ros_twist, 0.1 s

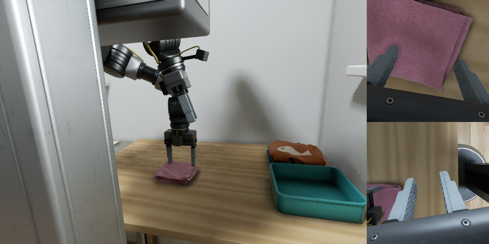R 248 -105 271, 0 -34 -94, -99 -16 6, 34. L 421 -14 58, 0 0 -100, -2 -100 0, 80. Base. Camera -274 -242 388, 93 29 -24, 28 -96 -5

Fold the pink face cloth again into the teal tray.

right_twist: {linear: {x: 0.000, y: 0.000, z: 0.000}, angular: {x: 0.00, y: 0.00, z: 0.00}}
right_gripper: {position: 0.034}
left_twist: {linear: {x: 0.000, y: -0.001, z: 0.028}, angular: {x: 0.00, y: 0.00, z: 0.00}}
left_gripper: {position: 0.075}
cmd_vel: {linear: {x: 0.000, y: 0.000}, angular: {z: 0.00}}
